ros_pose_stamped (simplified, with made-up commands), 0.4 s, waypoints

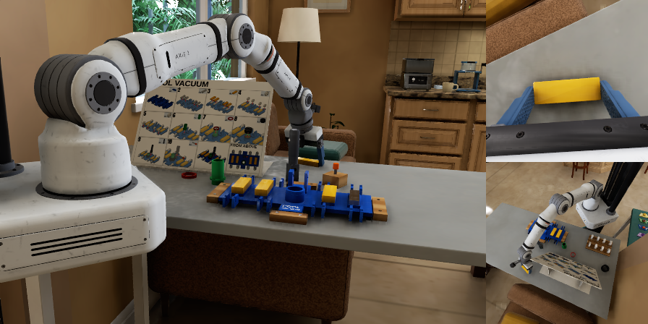R 800 339 837, 37 18 -91, 44 -90 0, 87. Base. Camera -60 -752 1169, 48 84 -24, 87 -49 2
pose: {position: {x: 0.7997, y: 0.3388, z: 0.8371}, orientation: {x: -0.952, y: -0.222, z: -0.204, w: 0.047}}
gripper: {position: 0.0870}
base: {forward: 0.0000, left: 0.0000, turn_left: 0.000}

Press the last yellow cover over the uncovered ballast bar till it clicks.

pose: {position: {x: 0.7979, y: 0.3359, z: 0.8517}, orientation: {x: -0.954, y: -0.213, z: -0.205, w: 0.046}}
gripper: {position: 0.0760}
base: {forward: 0.0002, left: 0.0000, turn_left: 0.000}
